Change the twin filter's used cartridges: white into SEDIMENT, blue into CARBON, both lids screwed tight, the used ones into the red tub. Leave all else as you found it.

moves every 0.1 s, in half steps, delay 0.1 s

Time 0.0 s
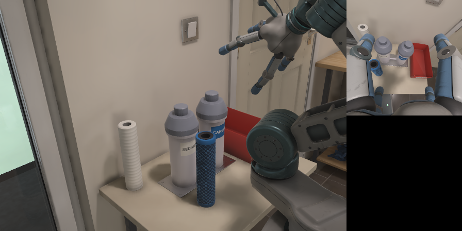C525 R552560462460566563591535521161t500407658i593500658m500593658r407500658e603561383

hold
R500494500
R500480500e500482500
R500464500e500464500
R500452500e498452499
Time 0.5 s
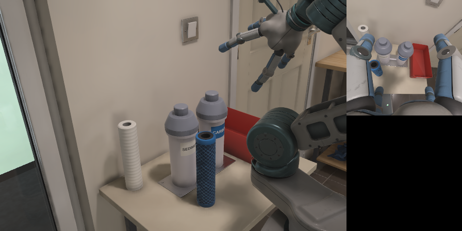C525 R552555462460566563591535522161t500407658i593500658m500593658r407500658e603557382

R500448500e496450500
R500452500e497454501
R500462500e502462501
R500478500e508474503
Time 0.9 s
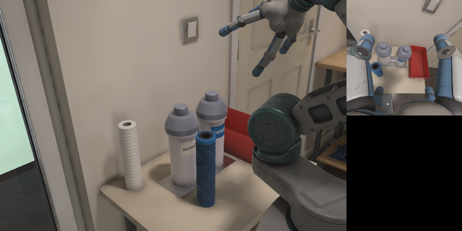C525 R552546462460566563591535522161t500407658i593500658m500593658r407500658e602548382

R500492500
hold
hold
hold
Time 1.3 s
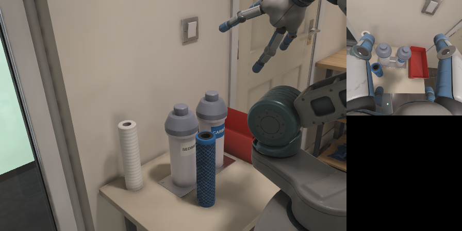C525 R552545462460566563591535522161t500407658i593500658m500593658r407500658e603546383

hold
R477518509492500495500t500512500i488500500m500488500r512500500
R454540520480502490500
R436556530474504485500t500511499i489500499m500489499r511500499
R431562534470504483500t500510499i490500499m500490499r510500499e513426606
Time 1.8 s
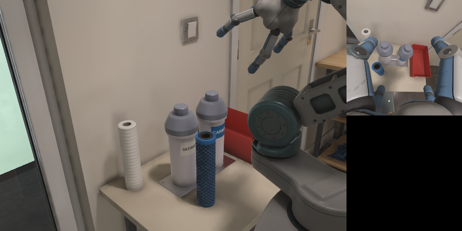C525 R546550464463574557593532518146t500418658i583500658m500583658r417500658e603539392

R431560534472504484500t500512500i489500500m500489500r511500500e520412598
R436556530474502485500t500512500i488500500m500488500r512500500e503410552
R437560524474502485500t500513500i488500500m500488500r512500500e459424516
R430566524471502486500t500512500i488500500m500488500r512500500
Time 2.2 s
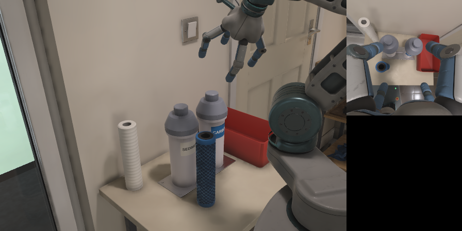C525 R533563471475588541597523509119t500432657i570500658m500570658r430500658e600521406

R421570530469504485500t500512500i488500500m500488500r512500500
R422572536468504484500t500512500i488500500m500488500r512500500
R421572537468504484500t500512500i488500500m500488500r512500500
R421572537469504485500t500512500i488500500m500488500r512500500
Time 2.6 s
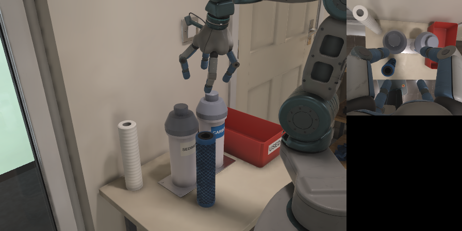C525 R517578477488597521599512502089t500448657i556500658m500556658r444500658e575514419

R425566535472504484500t500505500i488500500m500488500r512500500
R441554529477502488500t500505500i495500500m500495500r505500500
R458538521484502492500i495500500m500495500r505500500
R481518511t500505499i494500498m500494498r506500498
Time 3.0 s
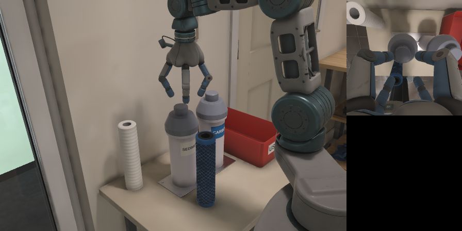C525 R503591483500600502600500498069t500457657i545500658m500545658r455500658e555518434

Rt500501500i497500500m500497500r503500500
hold
hold
R499514502t500502500i497500500m500497500r503500500
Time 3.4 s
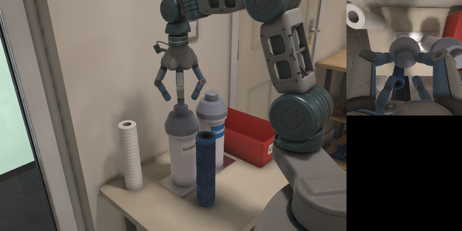C525 R502592483500600500600500498063t500459657i541500657m500541657r459500657e554518435

R498528503t500504499i494500498m500494498r506500498
R500536504t500501500i499500500m500499500r501500500
R501538503t500505499i492500498m500491498r509500498
R500534500t500499500i500500501m500500501r500500501
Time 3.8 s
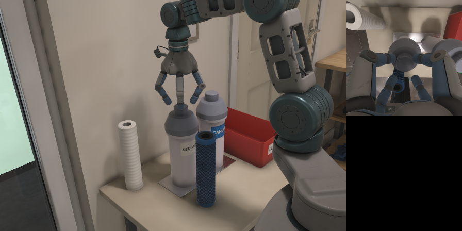C525 R502598484500600500600500498058t500462657i538500657m500538657r462500657e553519436

R500528500t500499501i501500501m500502501r498500501
R500516500t500498501m500504501r496500501
hold
hold
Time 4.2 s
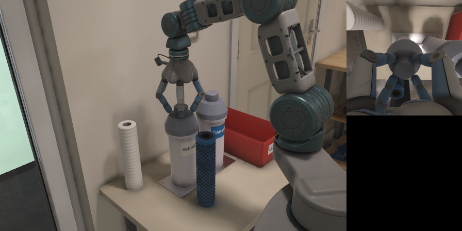C525 R502603484500600500600500498058t500461658i538500658m500538657r462500657e552519436

hold
Rt500512500i489500500m500488500r512500500
Rt500507498i490500497m500490497r510500497
Rt500504500i496500500m500497500r503500500
Rm500496500r504500500
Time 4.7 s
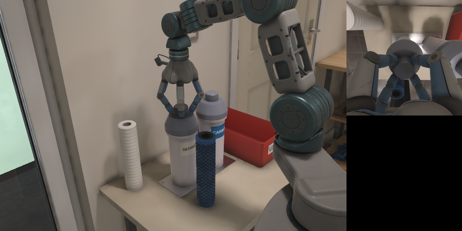C525 R502603484500600500600500498043t500468657i532500657m500530656r470500656e552519436

Rt500499500m500502501r502500501
Rt500499500r504500501
Rt500508497i488500495m500490496r509500496
Rt500518493i473500488m500474488r523500488
Rt500526487i461500478m500463479r535500478
Rt500525487i461500477m500464479r535500478
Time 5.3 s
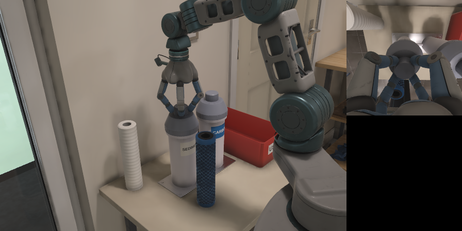C525 R502603484500600500600500498038t500470656i531500657m500528656r474500656e552519436

R500498500500476500500
R500498500500434500500t500524488
R501498498500400500500e510506506
R498496499500388500500
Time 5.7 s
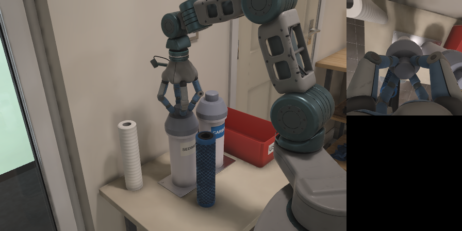C525 R502603484500600500593499536038t500471656i530500657m500527656r474500656e553519437

R498496499500386500500
R499498497500386500500
R499498497497386501500
R498496496497386501500
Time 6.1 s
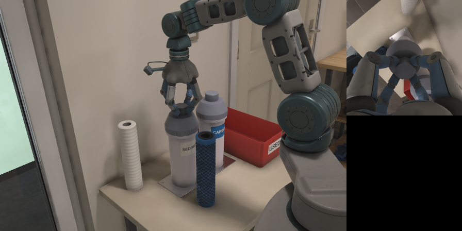C525 R502603485500600501537499593038t500471656i530500657m500527656r474500656e554520438

R498496496498386499500
R499498494500386500500
R499498494500388500500e507508504
R500498493498388499500
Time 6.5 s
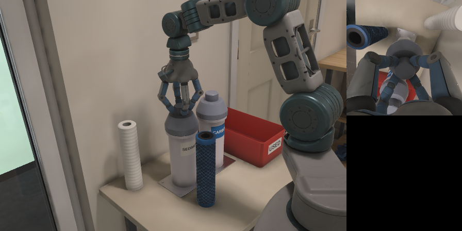C525 R502603485499600501458499591038t500471656i530500657m500528656r474500656e555521438

R500498493498386499500
R500498493498386499500
R501498491498386499500
R501498491499388497500
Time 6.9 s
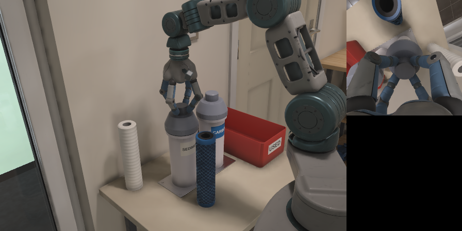C525 R501603485499600500405499532038t500471656i530500657m500528656r474500656e556522439

R501498491499388497500
R503498492498386499500
R504498491498386499500
R505496492500388500500e506504502
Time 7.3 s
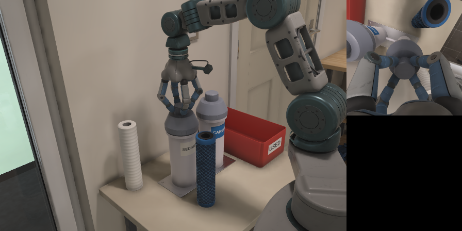C525 R501602485499600500412499453038t500471656i530500657m500527656r473500656e556523439

R504498493501388498500e506508502
R504498493501388498500
R504498493498388499500
R506498494498388499500
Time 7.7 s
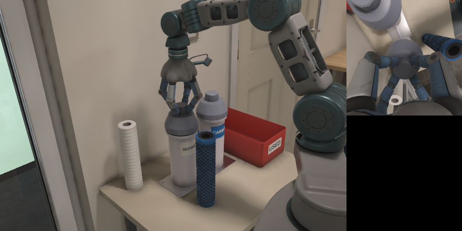C525 R501602485500600500473500404038t500471656i530500657m500527656r474500656e557524440

R505498496500388500500
R505498496500388500500
R505498496500412500500
R504498498500456500500
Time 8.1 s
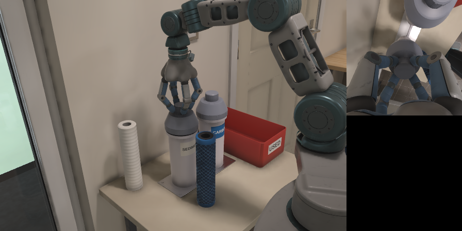C525 R501602484500600500546500411038t500471656i530500657m500527656r474500656e557524440

R504498498500488500500
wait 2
Rt500513495i479500491m500481491r519500491
Rt500501500i499500500m500501500r499500500
Rt500498500i502500500m500502500r498500500
Rt500496500i504500500m500504500r496500500
